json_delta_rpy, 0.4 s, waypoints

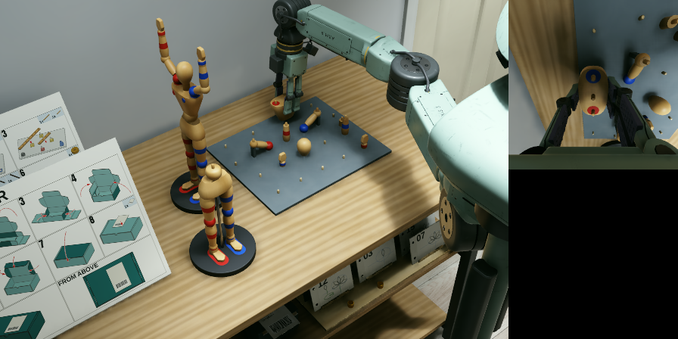R 907 -115 63, 0 11 -99, -100 -1 0, 41. Base. Camera -206 700 1058, 63 -40 -66, -57 -82 -5

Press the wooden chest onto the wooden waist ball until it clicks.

{"arm": {"position": {"x": -26.3, "y": 25.3, "z": 63.4}, "rotation": {"roll": -0.2, "pitch": -1.2, "yaw": 0.8}, "grip": 0.27}}
